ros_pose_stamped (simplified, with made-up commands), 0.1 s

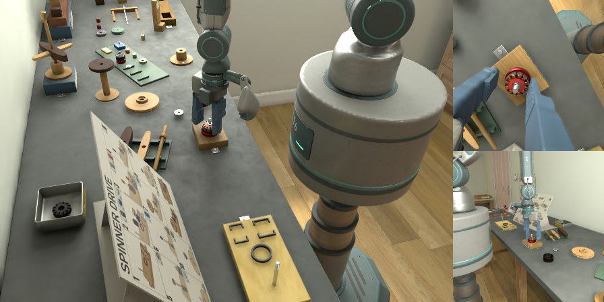R 366 -87 46, -1 0 -100, -69 73 1, 51. Base. Camera 501 797 704, -14 -76 -64, -99 17 2
pose: {position: {x: 0.3657, y: -0.0874, z: 0.0456}, orientation: {x: 0.369, y: -0.929, z: -0.003, w: 0.003}}
gripper: {position: 0.0506}
base: {forward: 0.0000, left: 0.0000, turn_left: 0.000}

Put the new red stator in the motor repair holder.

pose: {position: {x: 0.3649, y: -0.0880, z: 0.0638}, orientation: {x: 0.371, y: -0.928, z: -0.002, w: 0.003}}
